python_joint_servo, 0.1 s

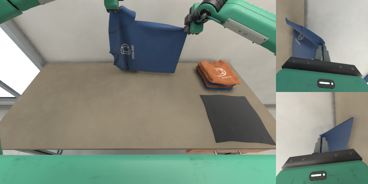R joints 95 47 -81 97 -121 72 -37, 758 -259 1151, 73 1 -68, -68 0 -73, 5. L joints 112 27 -91 87 68 -77 -26, 756 100 1240, 73 0 -69, 69 0 73, 4. Torso joints 625. Base. Head 0 52. Camera 132 -1 1409, 61 0 -79, 0 -100 0
right.servo_j([1.664, 0.817, -1.415, 1.692, -2.117, 1.249, -0.644])
right.gripper.move(0.005)
left.servo_j([1.949, 0.468, -1.593, 1.525, 1.179, -1.343, -0.459])
left.gripper.move(0.004)
torso.move(0.625)
base.move(0.000, 0.000, 0.000)
head.move(-0.001, 0.906)

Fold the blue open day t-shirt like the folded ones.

right.servo_j([1.650, 0.847, -1.427, 1.755, -2.107, 1.268, -0.613])
right.gripper.move(0.006)
left.servo_j([1.936, 0.494, -1.593, 1.599, 1.190, -1.372, -0.418])
left.gripper.move(0.006)
torso.move(0.623)
